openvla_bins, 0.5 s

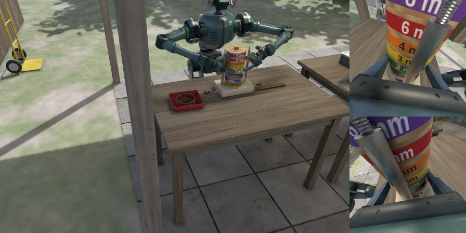R 363 -321 1871, 87 19 45, 27 58 -77, 99. L 462 -343 1889, -86 50 6, -27 -56 78, 99. Base. Camera 1014, -2 -81 -59

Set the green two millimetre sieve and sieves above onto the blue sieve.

128 143 139 128 128 128 219 128 143 140 128 128 128 219 128 128 128
